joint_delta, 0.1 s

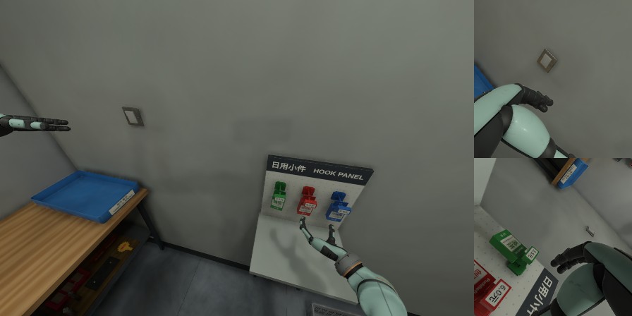R joints -7 15 -10 119 72 -35 -124, 447 -151 271, 100 1 -6, -1 100 0, 75, tips 12 -5 104, 18 82 106, 3 83 106. L joints -49 69 88 122 128 -73 114, 278 466 624, 67 -70 -26, -63 -72 30, 81, tips 13 10 103, 18 -89 104, 3 -89 105. Torso joints 400. Base. Camera 81 24 751, 80 21 -57, 26 -97 0

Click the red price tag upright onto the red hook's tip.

R506493494490495505494499t500502501i500499500m500500500 L500500500500500500500500 B500500500
